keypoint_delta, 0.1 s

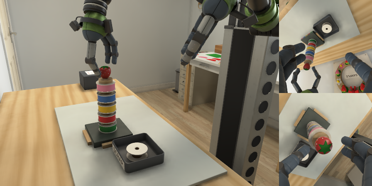R -102 149 644, 11 96 26, 37 -28 89, 59, tips 0 -39 145, 12 38 147, -12 38 146. L 109 89 497, -42 90 12, -28 0 -96, 76, tips 0 47 145, 12 -46 147, -12 -46 147. Base. Camera 388, 0 34 94, 100 0 0

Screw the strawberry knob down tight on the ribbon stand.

R509464513499502496502499504i500500500 L500500500499500496502500504t500500500i500500500m500500500 B500500500
